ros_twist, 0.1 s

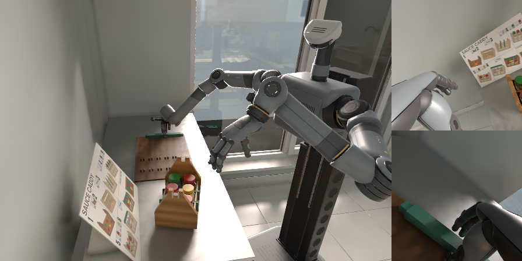R 471 -707 30, 0 0 -100, -28 -96 0, 40, tips 17 18 124, 26 75 125, 6 74 125, -13 40 66. L 568 187 398, 0 0 -100, -100 0 0, 96, tips 17 13 122, 29 -106 123, 6 -107 125, -18 -107 121. Camera 947 724 811, -39 -80 -45, -90 43 2

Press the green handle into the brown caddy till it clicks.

right_twist: {linear: {x: 0.000, y: 0.000, z: 0.000}, angular: {x: 0.00, y: 0.00, z: 0.00}}
right_gripper: {position: 0.030}
right_thumb: {thumb_x: 0.000, thumb_y: 0.000, thumb_z: 0.000}
right_index: {index_x: 0.000, index_y: 0.000, index_z: 0.000}
right_middle: {middle_x: 0.000, middle_y: 0.000, middle_z: 0.000}
right_ring: {ring_x: 0.000, ring_y: 0.000, ring_z: 0.000}
left_twist: {linear: {x: 0.000, y: 0.000, z: 0.000}, angular: {x: 0.00, y: 0.00, z: 0.00}}
left_gripper: {position: 0.096}
left_thumb: {thumb_x: 0.000, thumb_y: 0.000, thumb_z: 0.000}
left_index: {index_x: 0.000, index_y: 0.000, index_z: 0.000}
left_middle: {middle_x: 0.000, middle_y: 0.000, middle_z: 0.000}
left_ring: {ring_x: 0.000, ring_y: 0.000, ring_z: 0.000}
